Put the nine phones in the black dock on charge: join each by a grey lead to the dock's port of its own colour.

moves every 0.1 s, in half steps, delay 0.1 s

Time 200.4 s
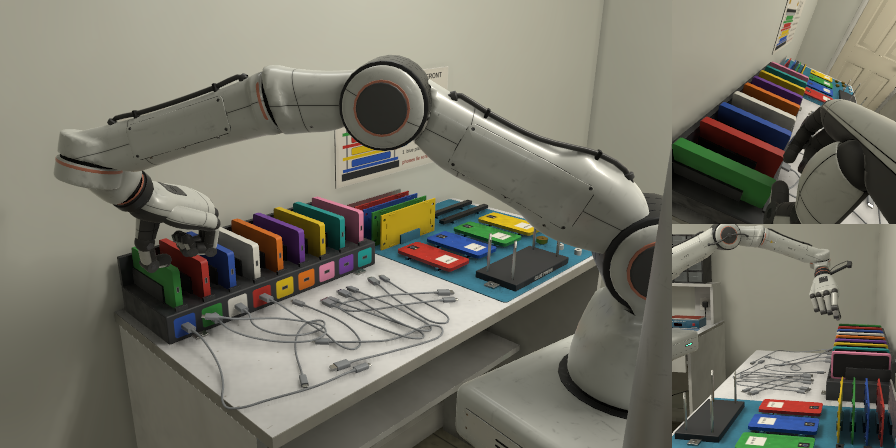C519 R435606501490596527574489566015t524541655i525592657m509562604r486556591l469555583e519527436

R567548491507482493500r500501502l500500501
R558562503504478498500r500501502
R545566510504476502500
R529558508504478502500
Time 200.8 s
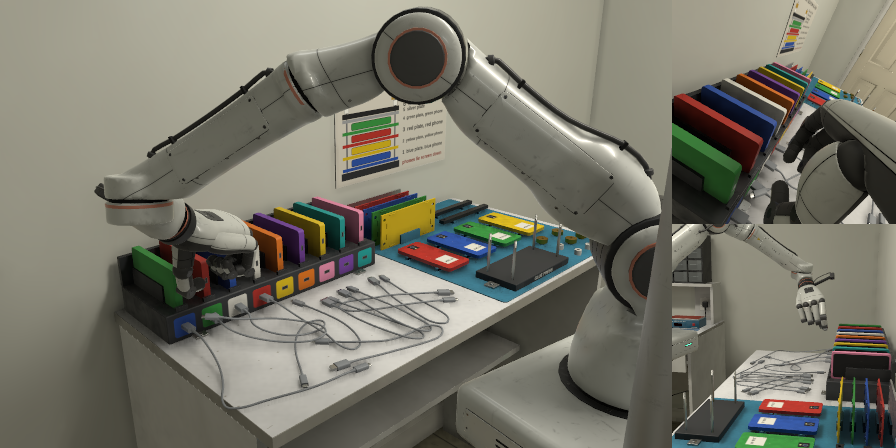C519 R448617499489595531563483576015t524541655i525593657m509561605r486557593l470555584e527514433

R514540505502484504500
R506518502500490502500
R504504502
hold
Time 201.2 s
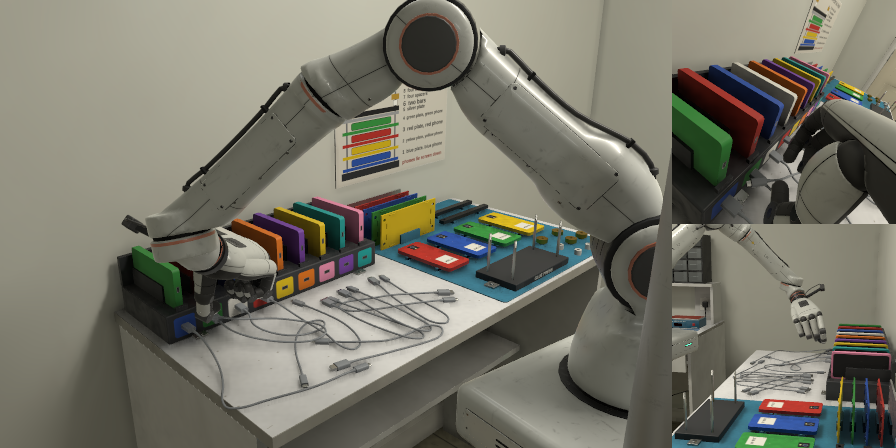C519 R451627500483594530553483583015t524541655i525593657m509561606r486557594l469555585e530512433

hold
R491510507500502502500
R479522514
R479528514
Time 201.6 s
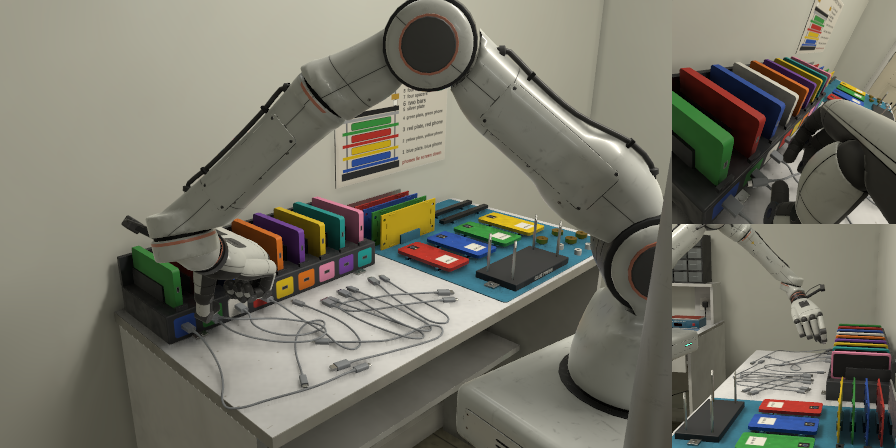C519 R450627501483594530553483583015t524541655i525593657m509561606r486557594l469555585e529513434

R485524509
R494520505
R498516502
R500510500
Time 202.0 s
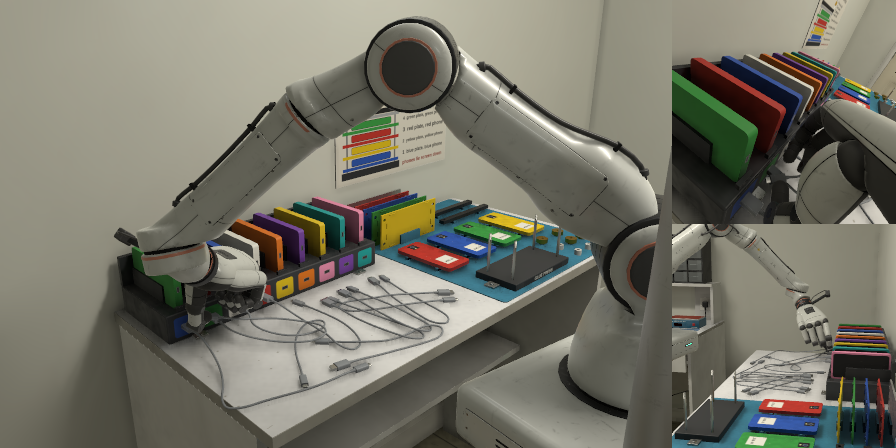C519 R446634503483594530554483583015t524541655i525593657m509561606r486557594l469555585e524518436

R502506500
hold
hold
R502498498
